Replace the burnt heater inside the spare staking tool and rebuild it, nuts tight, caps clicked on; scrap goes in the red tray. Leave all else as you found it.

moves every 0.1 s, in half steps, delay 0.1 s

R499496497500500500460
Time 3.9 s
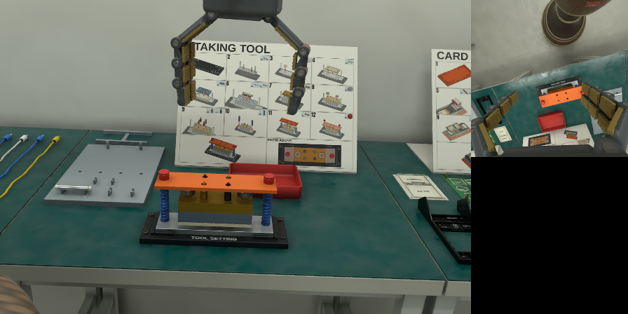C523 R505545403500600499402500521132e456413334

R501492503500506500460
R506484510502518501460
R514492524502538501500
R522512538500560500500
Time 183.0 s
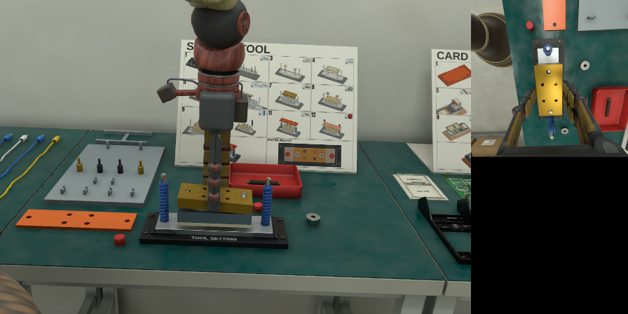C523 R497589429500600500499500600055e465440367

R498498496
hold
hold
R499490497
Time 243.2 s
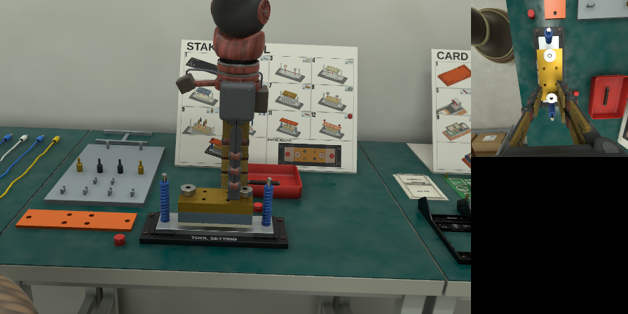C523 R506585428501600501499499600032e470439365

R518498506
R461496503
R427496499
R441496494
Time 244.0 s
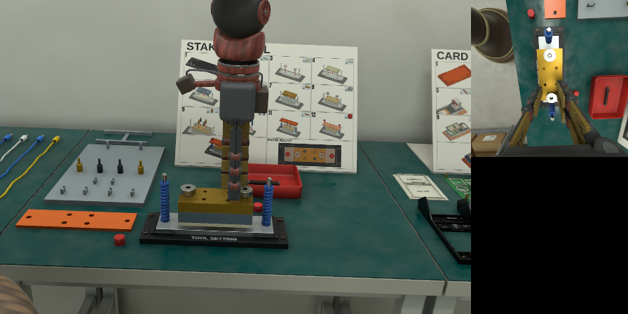C523 R506585428501600501499499600032e470439365

R516498505
R460496505
R428496500
R442496492
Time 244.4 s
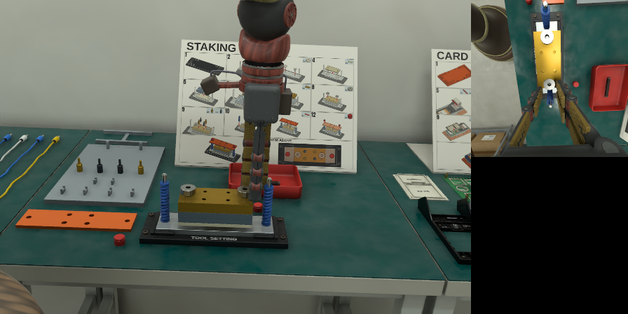C523 R511585429500600500499500600031e472441366

R484496488
R541496494
R573498498
R559498502
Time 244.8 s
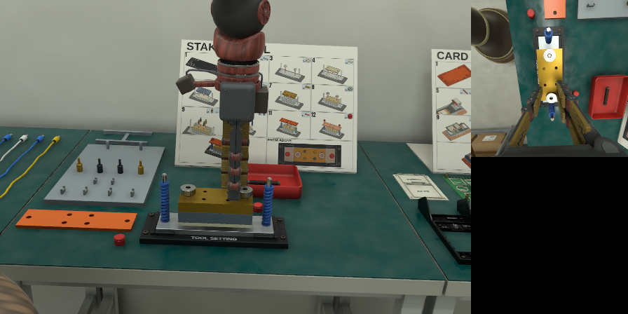C523 R506585428501600501499499600032e470439365

R523498504500500500500
R500496504
hold
hold
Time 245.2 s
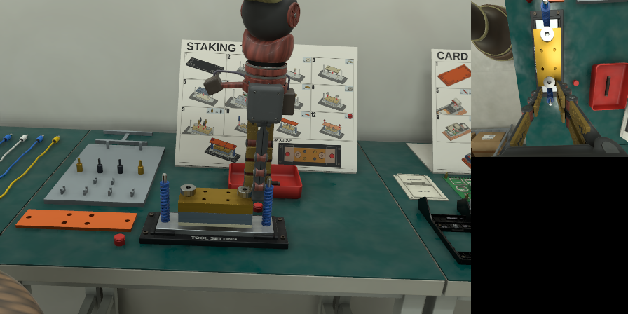C523 R514585429500600500499500600031e474441366

hold
hold
hold
R460496498
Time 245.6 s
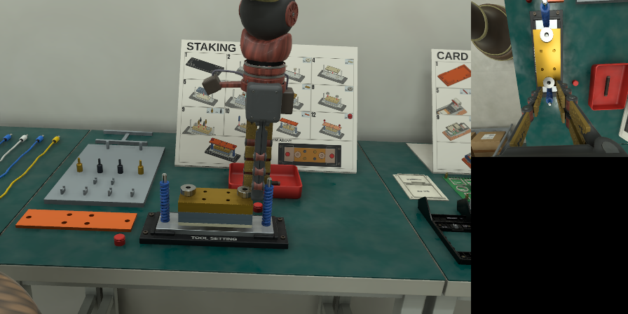C523 R514585429500600500499500600031e474442366

R427496495
R439494490
R484494488
R539496493
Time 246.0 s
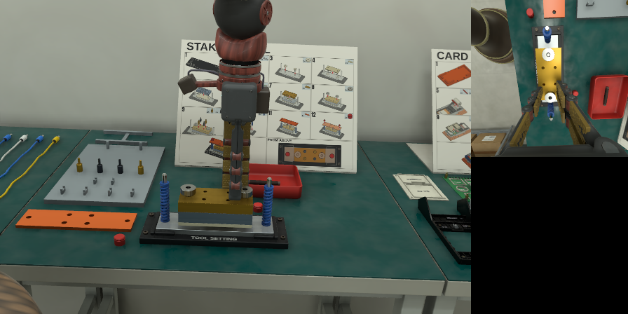C523 R504585428501600500499500600031e468439365

R571500497
R557500501
R519498504
R463496504
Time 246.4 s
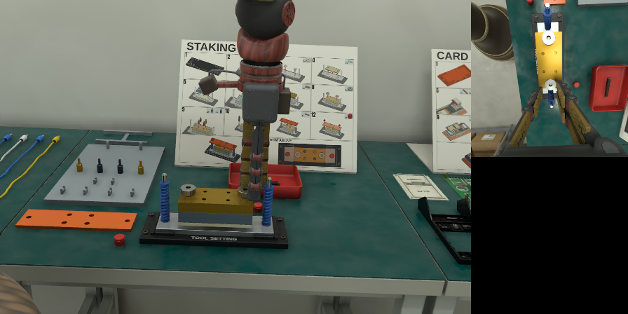C523 R514585428500600501499499600031e473441365

R428496500
R442496492
R484496488
R539496493
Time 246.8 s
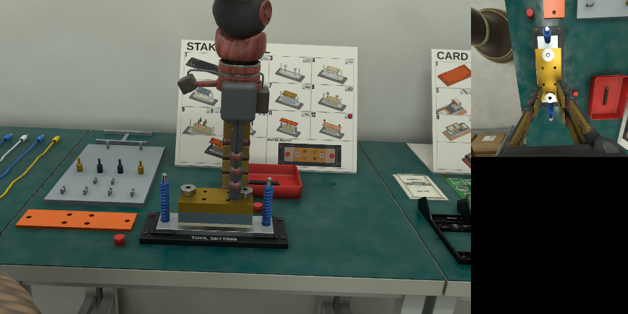C523 R504585428501600500499500600031e468439365

R571498497
R560498500
R519498504
R461496503
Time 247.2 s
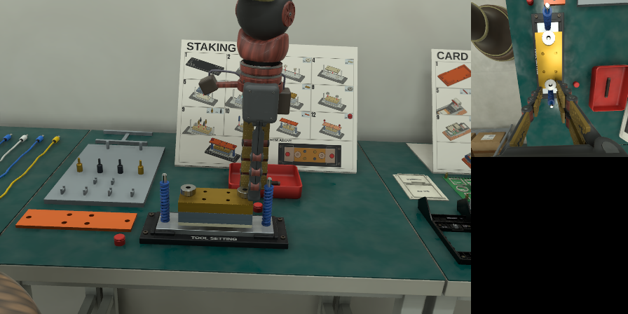C523 R514585428500600500499500600031e473441365

R427496499
R441496494
R485496489
R541496494
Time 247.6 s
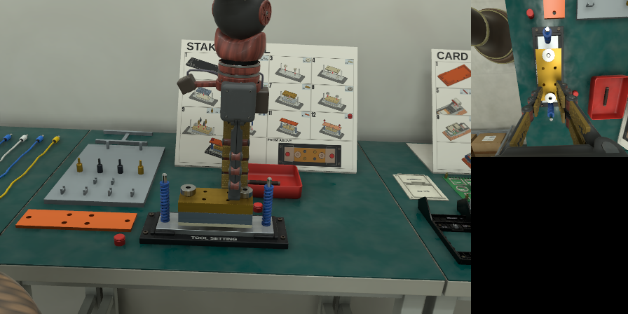C523 R504585428501600500499500600031e468439365

R574498497
R560498500
R519498504
R461496503
